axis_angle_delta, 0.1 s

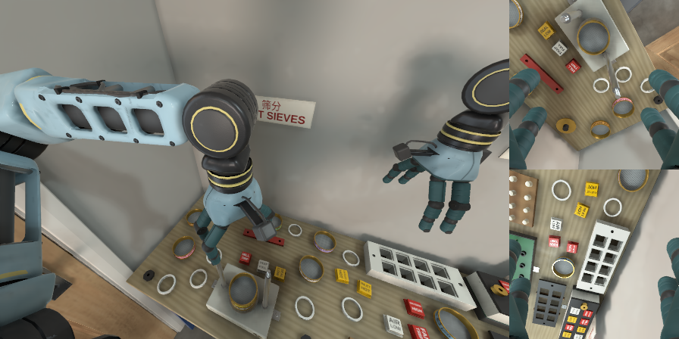R 463 -242 391, 0 0 -100, 99 17 -1, 112, tips 19 -66 131, 19 66 131, -19 66 131, -19 -66 131. L 300 98 374, 0 0 -100, -74 67 0, 86, tips 19 51 131, 19 -51 131, -19 -51 131, -19 51 131. Base. Camera 137 21 661, 77 20 -61, 25 -97 0

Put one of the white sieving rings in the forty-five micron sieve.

right position: 0.1 0.1 0.0; thumb: 0.0 0.0 0.0; index: 0.0 0.0 0.0; middle: 0.0 0.0 0.0; ring: 0.0 0.0 0.0
left position: 0.1 0.1 0.0; gripper: 8.6; thumb: 0.0 0.1 0.0; index: 0.0 0.0 0.0; middle: 0.0 0.0 0.0; ring: 0.0 0.0 0.0
base: -0.4 -0.3 0.8
